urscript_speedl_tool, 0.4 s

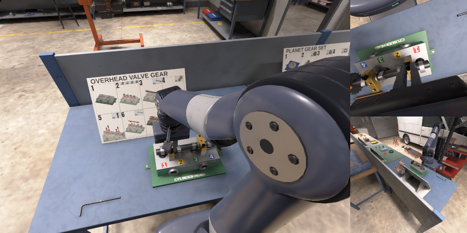R -13 521 346, 0 100 0, -98 0 -20, 12. Base. Head -11 46. Camera 666, 0 72 70, 100 0 0

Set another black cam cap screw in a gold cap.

speedl(in_tool([0.000, 0.001, 0.011, 0.00, 0.00, 0.00]), a=5)
rq_move(255)
set_base([0.000, 0.000, 0.000])
set_head([0.00, 0.00])
